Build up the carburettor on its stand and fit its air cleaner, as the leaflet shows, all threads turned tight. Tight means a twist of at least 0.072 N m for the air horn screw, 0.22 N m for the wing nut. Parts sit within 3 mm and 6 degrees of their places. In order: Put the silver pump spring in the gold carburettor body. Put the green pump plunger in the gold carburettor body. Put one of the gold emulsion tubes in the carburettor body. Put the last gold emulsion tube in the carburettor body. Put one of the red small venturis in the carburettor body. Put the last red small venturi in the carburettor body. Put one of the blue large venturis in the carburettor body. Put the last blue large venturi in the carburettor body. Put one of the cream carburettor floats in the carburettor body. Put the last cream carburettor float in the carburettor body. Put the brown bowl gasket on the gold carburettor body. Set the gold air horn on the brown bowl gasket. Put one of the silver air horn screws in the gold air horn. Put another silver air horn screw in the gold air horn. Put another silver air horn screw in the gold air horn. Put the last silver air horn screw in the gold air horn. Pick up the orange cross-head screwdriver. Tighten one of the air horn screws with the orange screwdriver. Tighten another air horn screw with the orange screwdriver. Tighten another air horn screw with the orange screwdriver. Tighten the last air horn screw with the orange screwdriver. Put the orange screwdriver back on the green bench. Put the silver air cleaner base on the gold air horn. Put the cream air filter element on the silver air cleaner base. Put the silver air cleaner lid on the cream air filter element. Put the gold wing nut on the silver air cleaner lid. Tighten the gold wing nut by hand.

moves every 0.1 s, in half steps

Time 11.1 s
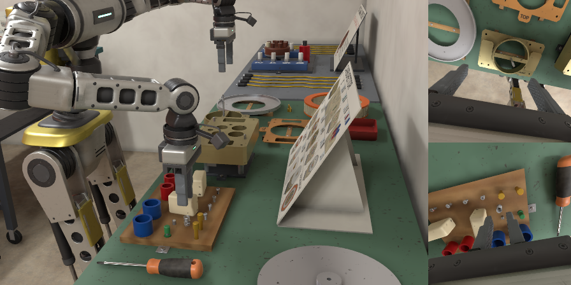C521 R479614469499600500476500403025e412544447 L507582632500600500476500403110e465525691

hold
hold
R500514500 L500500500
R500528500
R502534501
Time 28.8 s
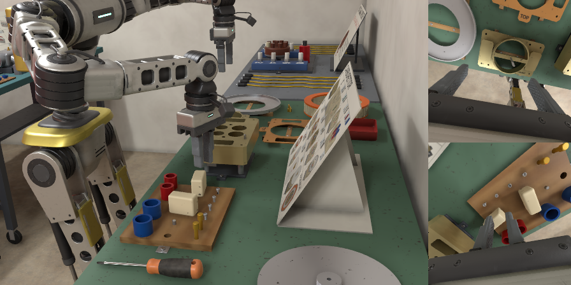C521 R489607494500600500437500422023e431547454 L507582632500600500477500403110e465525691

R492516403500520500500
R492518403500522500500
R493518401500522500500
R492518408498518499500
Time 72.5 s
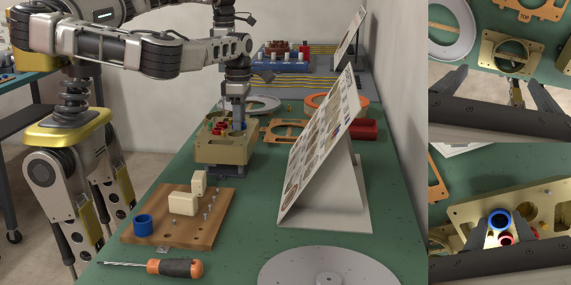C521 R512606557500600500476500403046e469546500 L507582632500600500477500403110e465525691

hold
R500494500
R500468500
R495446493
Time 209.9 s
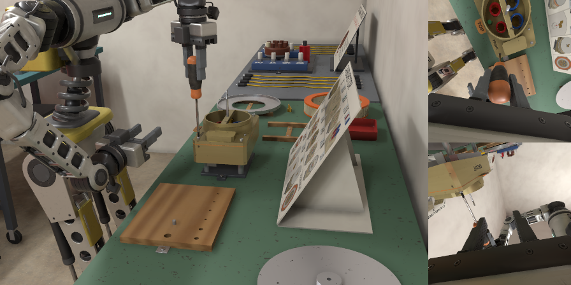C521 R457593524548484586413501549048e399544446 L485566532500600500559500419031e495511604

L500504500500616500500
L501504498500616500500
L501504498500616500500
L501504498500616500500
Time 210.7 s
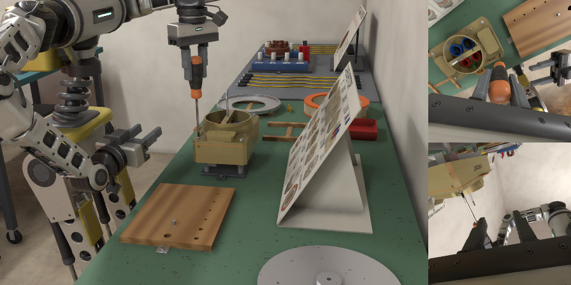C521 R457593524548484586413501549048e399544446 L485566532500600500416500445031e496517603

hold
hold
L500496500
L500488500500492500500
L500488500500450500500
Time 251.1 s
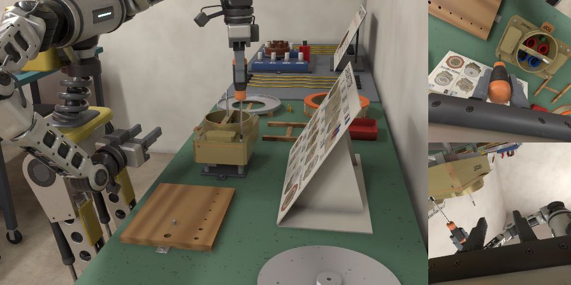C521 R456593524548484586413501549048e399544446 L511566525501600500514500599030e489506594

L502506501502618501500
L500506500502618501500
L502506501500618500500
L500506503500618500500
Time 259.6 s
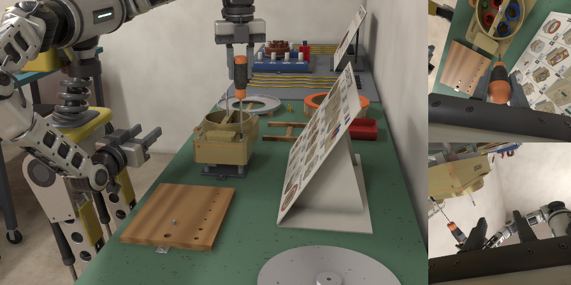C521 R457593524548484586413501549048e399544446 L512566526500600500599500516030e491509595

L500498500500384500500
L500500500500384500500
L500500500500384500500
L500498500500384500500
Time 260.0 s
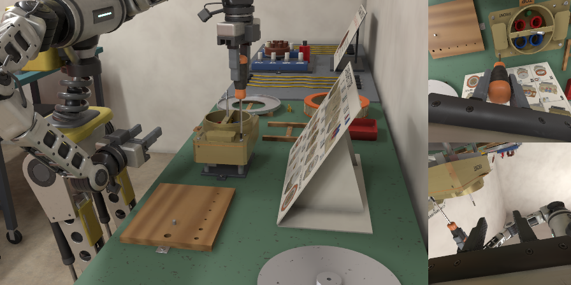C521 R457593524548484586413501549048e399544446 L511566526500600499550500586030e489507595

L500498500500384500500
L500500500500384500500
L498500499500384500500e488482490
L498500499500384500500
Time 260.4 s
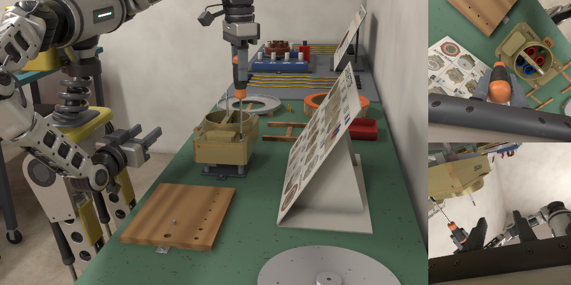C521 R457593524548484586413501549048e399544446 L511566526500600500465500594030e487503593

L500498500500384500500
L502500501502392501500
L500500500500434500500
L498504499500478500500
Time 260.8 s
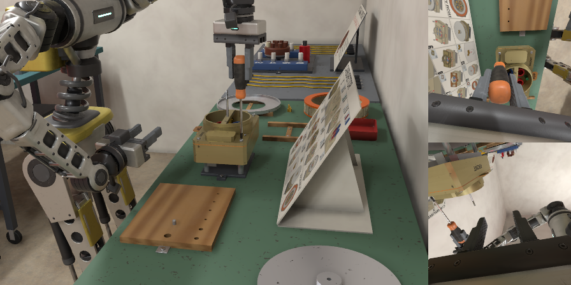C521 R457593524548484586413501549048e399544446 L511566525500600500411500546030e486501592

L500508500500496500500
L502514501
hold
L499512502
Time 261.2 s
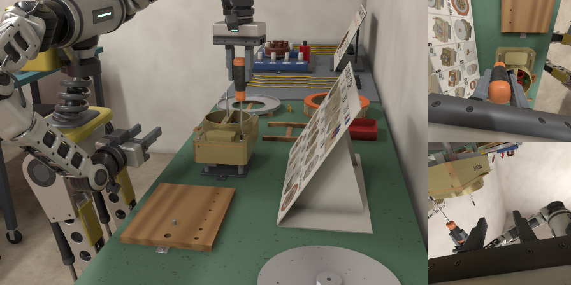C521 R456593524548484586413501549048e399544446 L511567525500600500410500545030e486501592

hold
hold
L500510500502540501500
L500510500502578501500
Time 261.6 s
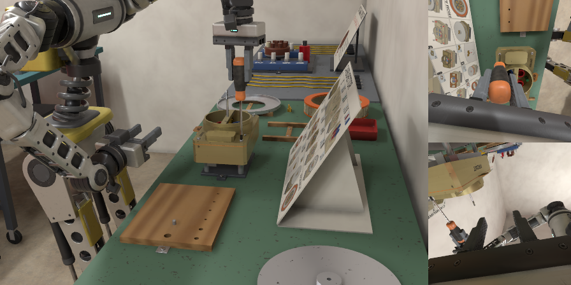C521 R456593524548484586413501549048e399544446 L511567525501600500416501555030e486502592

L500510500502592501500
L499510502502594501500
L499510502500592500500
L500510503500592500500
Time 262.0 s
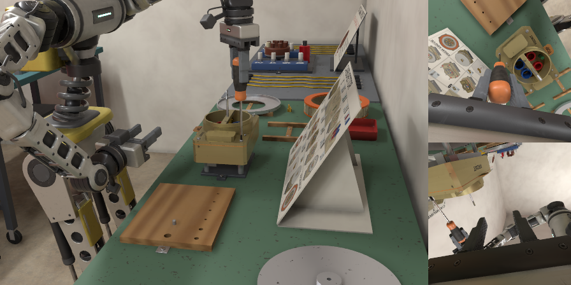C521 R456593524548484586413501549048e399544446 L511567525501600500470501595030e488504594

L502510501502594501500
L500510500502594501500
L499508502502594501500
L499508502502594501500
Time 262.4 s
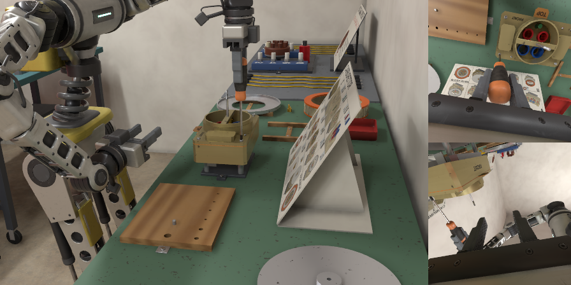C521 R456593524548484586413501549048e399544446 L511567525501600499539500592030e489507594

L500508503502592501500
L500508503502592501500
L500508503502594501500e503508503
L500508503502596501500
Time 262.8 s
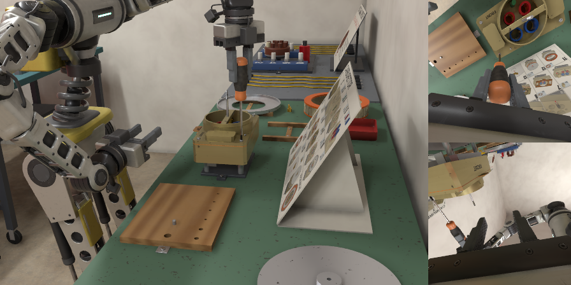C521 R457593524548484586413501549048e399544446 L511567525500600499588500547030e490509595

L499508502502596501500
L499508502503596500500
L499508502503598500500
L500508503502594501500
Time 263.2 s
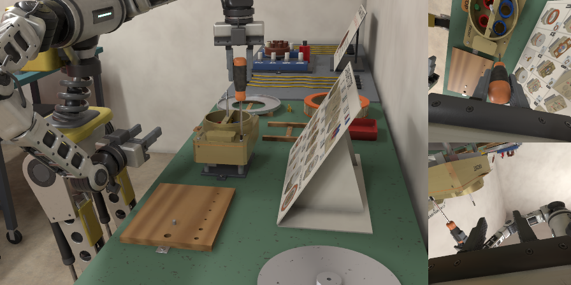C521 R456593524548484586413501549048e399544446 L511567525500600499598500480030e491511595

L500508503502572501500
L500500500500476500500
hold
hold
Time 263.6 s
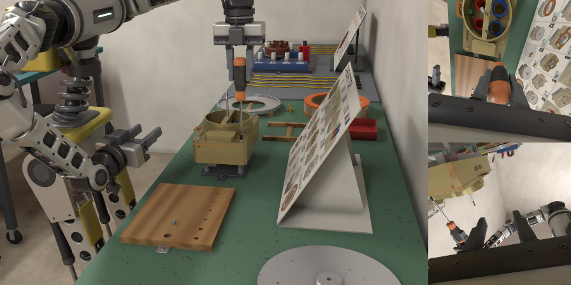C521 R457593524548484586413501549048e399544446 L512567525500600499597500475030e491511595

hold
hold
L500490500
L500480500
L500472500
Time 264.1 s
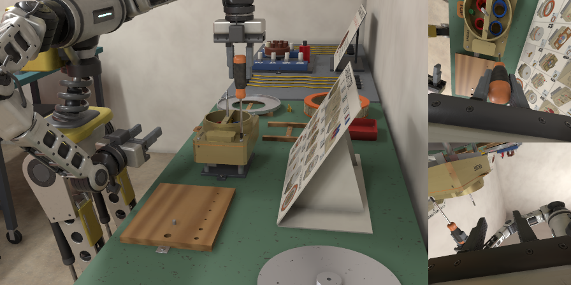C521 R457593524548484586413501549048e399544446 L512565525500600499597500475029e491510595

L500470500500492500500
L500468500500458500500
L500466503503422500500
L505472522503406500500
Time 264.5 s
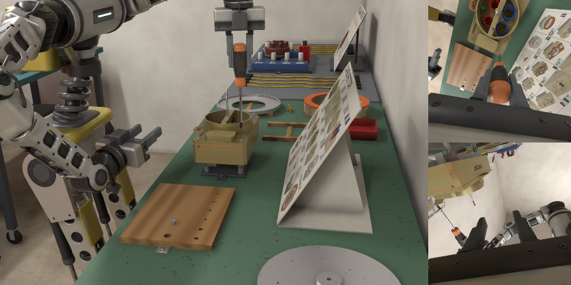C521 R457593524548484586413501549048e399544446 L512558526500600500600500506029e489507594

L511480543500402500500
L517490561498402499500e513468560
L518498566500402500500
L516500565500402500500
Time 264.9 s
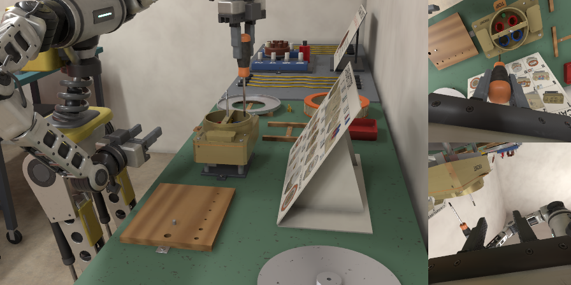C521 R457593524548484586413501549048e399544446 L515555538501600500569500573029e492500606

L518500566500402500500
L517500568500400500500
L517500568500400500500
L518500566500402500500
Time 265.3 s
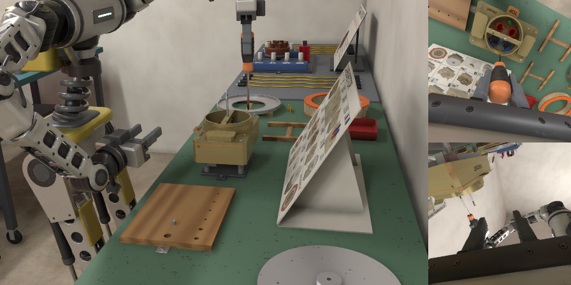C521 R457593524548484586413501549048e399544446 L518555553501600500500500600029e492496620

L518502566500402500500e491476552
L518502566500402500500e488476550
L516502565500402500500e486480545
L513510557500402500500
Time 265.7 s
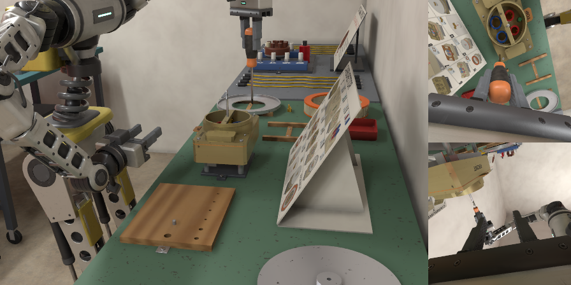C521 R457593524548484586413501549048e399544446 L522556567501600500431500573029e490491631

L510520544500410500500
L507526524502444501500
L502526507
L500516500500498500500
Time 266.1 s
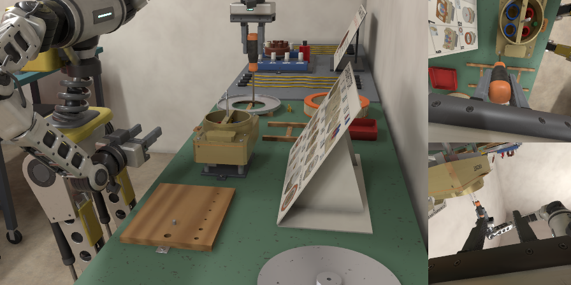C521 R457593524548484586413501549048e399544446 L523561574500600501407500537029e489491635

hold
L500500500
hold
L500502497
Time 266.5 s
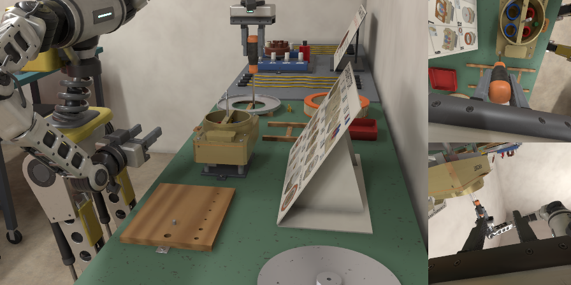C521 R457593524548484586413501549048e399544446 L523562573500600500407500537029e489491635

L500510497
L500520497
L498522499
L498516499
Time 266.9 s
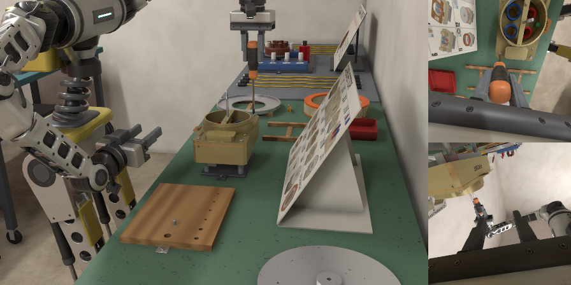C521 R457593524548484586413501549048e399544446 L523566573500600501407500537029e490492634

L500506500
hold
hold
L500504500499548502500
L500504500499598502500
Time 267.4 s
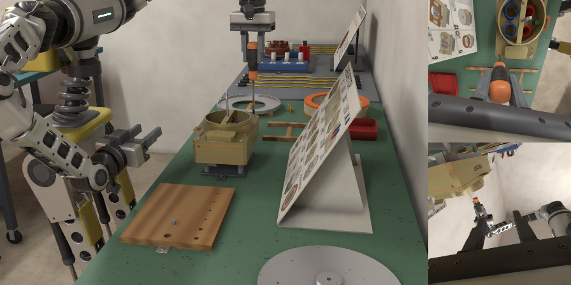C521 R457593524548484586413501549048e399544446 L523566573500600501413500550029e491494635

L502504501500616500500
L500504500500618500500e510520510
L500504500500616500500
L500504500500616500500
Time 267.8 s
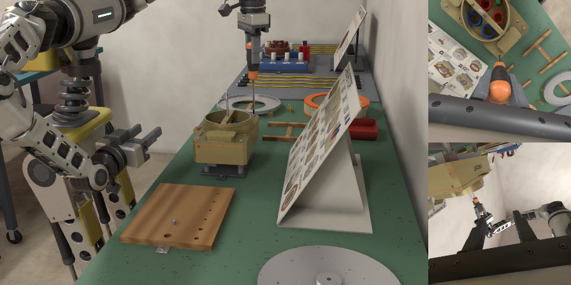C521 R457593524548484586413501549048e399544446 L523566573500600501483499599029e493498637

L502504501499618502500
L502504501499618502500
L500504500500618500500e505516507
L500504500500618500500
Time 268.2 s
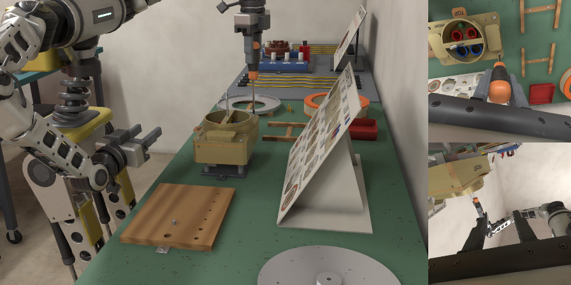C521 R457593524548484586413501549048e399544446 L523566573501600500566499575029e495503639

L500504500499616502500
L502504501499616502500
L500504500500618500500e505514504
L500504500500618500500
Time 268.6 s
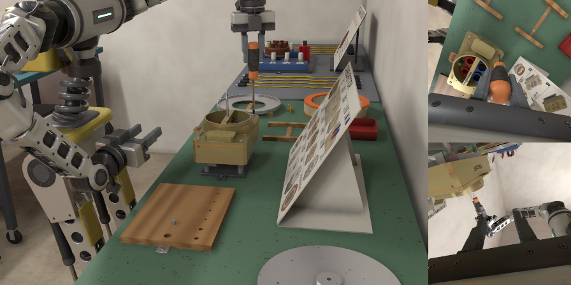C521 R457593524548484586413501549048e399544446 L523566573501600500600499496029e496506640

L500504500502618501500
L502504501502618501500
L502504501499616502500e505514504
L502504501500616500500
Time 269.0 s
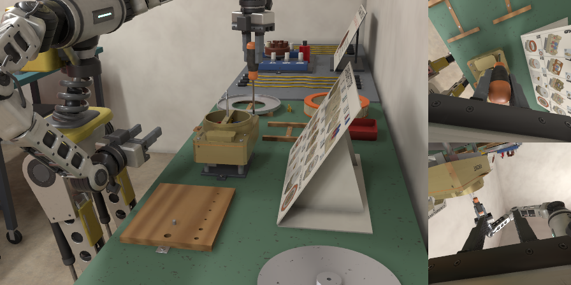C521 R457593524548484586413501549048e399544446 L523566573500600500560500420029e497510640

L500504500500618500500
L500504500502618501500
L500504500502618501500
L500504500500610500500e502508501
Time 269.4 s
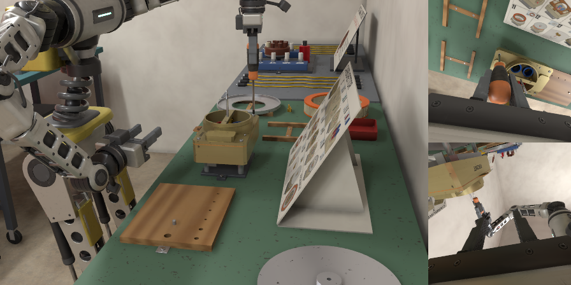C521 R457593524548484586413501549048e399544446 L523566573500600500476500403029e498513641

L500504500500568500500
hold
hold
hold
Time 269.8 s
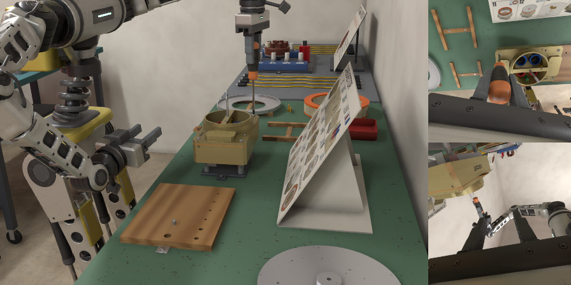C521 R457593524548484586413501549048e399544446 L523566573500600500448500414029e498513641

L500496500500502500500
L500490500500494500500
L500488500500450500500
L500494500500406500500
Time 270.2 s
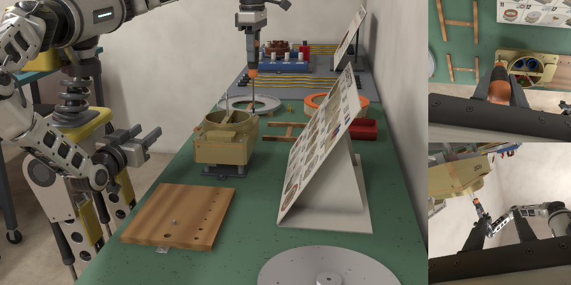C521 R457593524548484586413501549048e399544446 L523564573500600500472500404029e498512640

L500500500500388500500
L501500498500386500500e496484499
L500498500498384499500
L500498500498384499500
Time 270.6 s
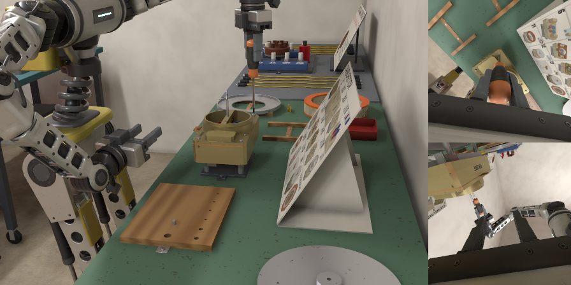C521 R457593524548484586413501549048e399544446 L523565573500600500556500417029e497509640

L502500501500384500500e494482498
L502500501500384500500
L500500500500384500500
L497500500500384500500
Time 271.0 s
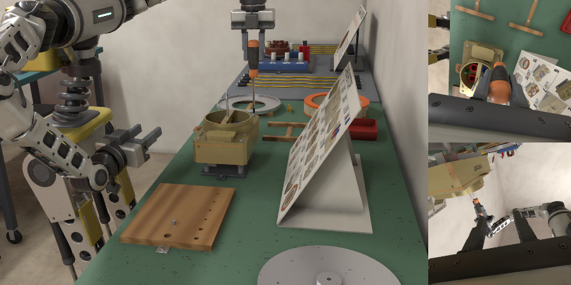C521 R457593524548484586413501549048e399544446 L524565573500600500600500491029e496506640

L498498499498384499500
L500498500498384499500e493480496
L500500500500384500500
L500500500500384500500
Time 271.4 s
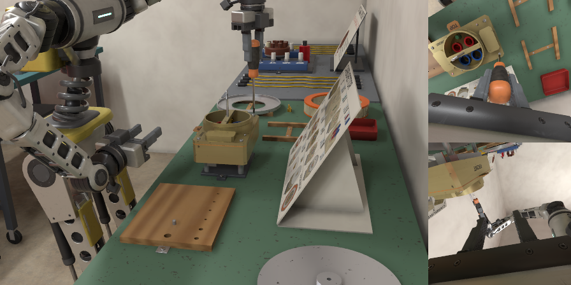C521 R457593524548484586413501549048e399544446 L523565573500600500570500572029e495503639

L500500500500384500500
L500498500500384500500e491476492
L500498500500384500500
L498500499500384500500
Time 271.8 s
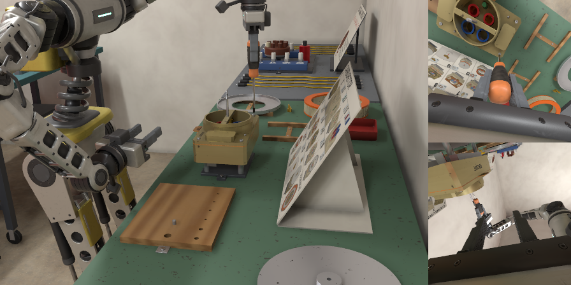C521 R457593524548484586413501549048e399544446 L523565573500600500488500599029e493498637

L500500500500384500500
L500498500500384500500
L500500500500384500500e487474487
L500502500500392500500
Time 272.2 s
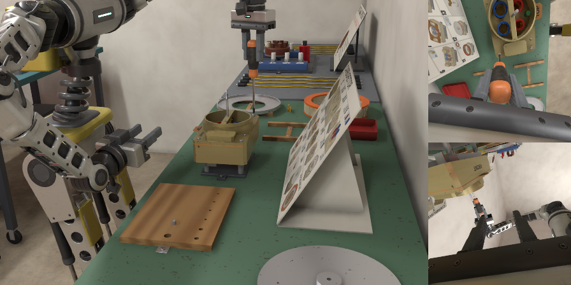C521 R457593524548484586413501549048e399544446 L523565573500600500416500554029e491494635

L500506500500434500500
L498514499500486500500
L500512500500546500500
L500504500500592500500
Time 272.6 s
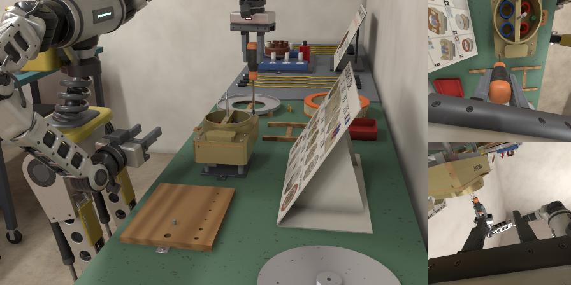C521 R456593524548484586413501549048e399544446 L523566573500600500419500559029e491493635

L502504501500612500500
L500504503500618500500
L500504503500618500500e510520510
L502506501500618500500
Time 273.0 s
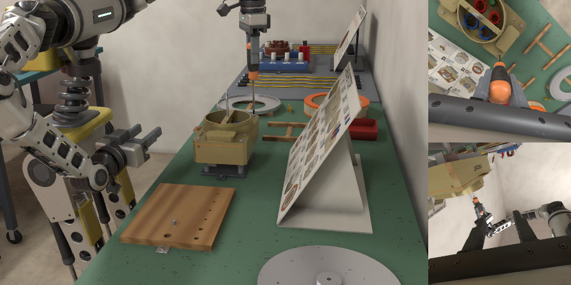C521 R457593524548484586413501549048e399544446 L523566573500600500494500600029e493498637

L502506501500620500500
L502506501500618500500
L502506501500618500500
L502506501500618500500e506518505
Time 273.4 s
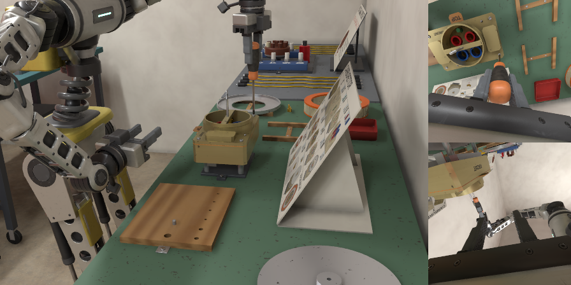C521 R456593524548484586413501549048e399544446 L523566573500600500574499568029e495503639

L502506501500618500500
L502506501500618500500
L502506501500618500500
L502506501500620500500e505514504
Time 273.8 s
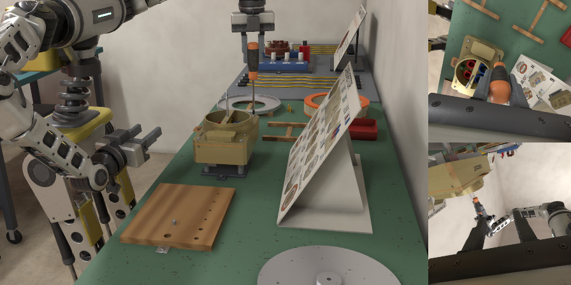C521 R456593524548484586413501549048e399544446 L523566573500600500599500485029e496507640

L500506500500620500500
L501506498500618500500
L503506500500618503500
L502506501499618502500
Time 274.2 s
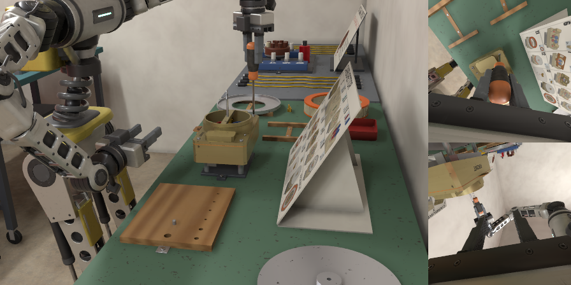C521 R457593524548484586413501549048e399544446 L524566573500600500551500414029e497510640

L500506500499618502500e502512504
L500506500500618500500
L500506500500618500500
L500506500500610503500
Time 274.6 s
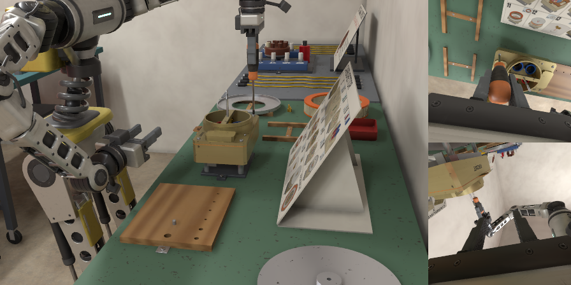C521 R456593524548484586413501549048e399544446 L523566573500600500466500406029e498512640

L500506500500570503500
L500506500500526500500
hold
hold
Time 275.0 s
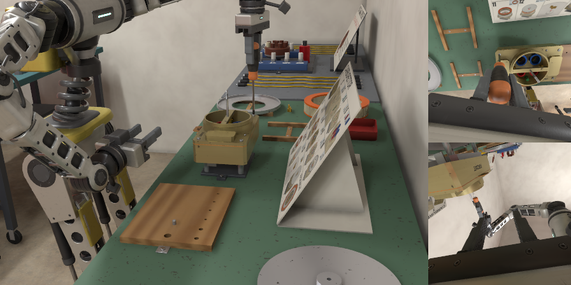C521 R456593524548484586413501549048e399544446 L523566573500600500448500415029e498513640

L502498501
L502490501499492502500
L500490500500452500500e497488500
L500494500500408500500e496482499
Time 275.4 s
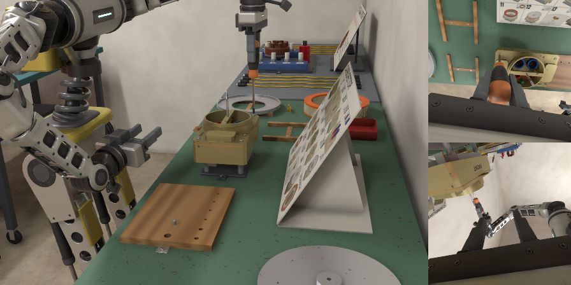C521 R457593524548484586413501549048e399544446 L523565573500600500471500404029e498512640

L500498500500388500500
L500500500500384500500
L499500502500384500500
L499500502500384500500e496484499
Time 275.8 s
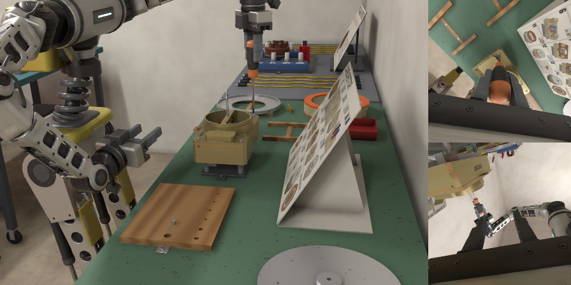C521 R457593524548484586413501549048e399544446 L523565573500600500556500417029e497510640

L500500500498384499500
L500498500498384499500
L500498500500384500500
L500500500500384500500e494480495
